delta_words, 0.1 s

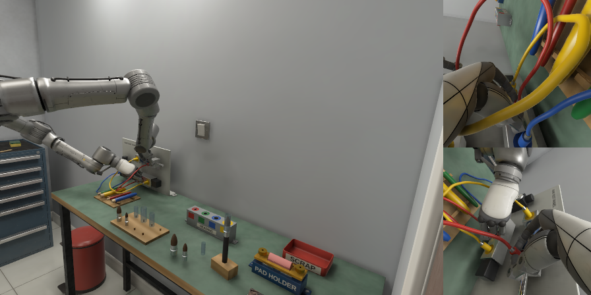R -348 400 1289, 28 91 29, -73 0 69, 1, tips 18 39 121, 20 63 123, 7 49 68, -11 47 60. L -415 509 1335, 44 69 57, -82 6 57, 2, tips 18 -38 122, 19 -63 123, 7 -49 67, -11 -47 60. Base. Camera 567, 1 22 98, 100 -6 0

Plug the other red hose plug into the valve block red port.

R near 1 tipaway 0 close 1t498529485i506470477m500500500r500500499 L right 5 down 2 away 6 tipaway 1 tipleft 1 close 2t504467482i507529479m500501501r500500500
